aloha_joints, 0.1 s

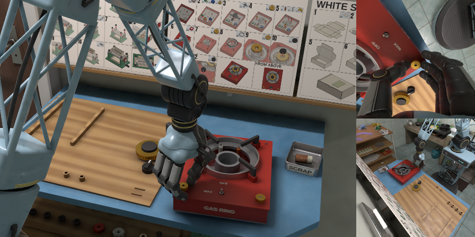R joints 22 24 9 124 -7 33 -158, 560 -133 88, -1 0 -100, -86 51 1, 23, tips 0 -25 176, 30 22 178, 0 22 178, -30 22 178. Torso joints 473. Camera -261 -446 857, 78 31 -55, 37 -93 0
[0.391, 0.416, 0.154, 2.172, -0.118, 0.570, -2.761, 0.15, 0.000, -0.025, 0.176, 0.030, 0.022, 0.178, 0.000, 0.022, 0.178, -0.030, 0.022, 0.178, 0.473]

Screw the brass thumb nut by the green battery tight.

[0.393, 0.416, 0.156, 2.172, -0.117, 0.570, -2.768, 0.05, 0.000, -0.020, 0.174, 0.030, 0.020, 0.177, 0.000, 0.020, 0.177, -0.030, 0.021, 0.177, 0.473]
